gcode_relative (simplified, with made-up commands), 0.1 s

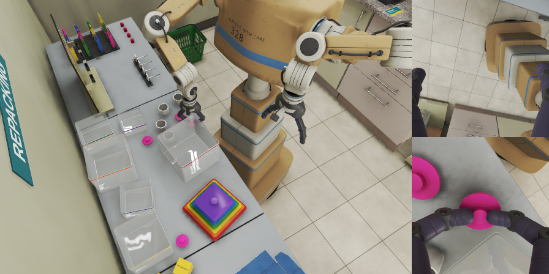R 333 -114 842, 0 0 -100, -50 87 0, 12, tips 0 -15 129, 0 14 130. L 300 300 1151, 0 0 -100, 0 -100 0, 126, tips 0 75 146, 0 -74 147. Base. Camera 848 512 1925, -38 -40 -83, -68 73 -4

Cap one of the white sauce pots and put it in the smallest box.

T1 G91 G1 X-4.6 Y-11.7 Z11.6 A0.0 B0.0 C-1.7 S0.0
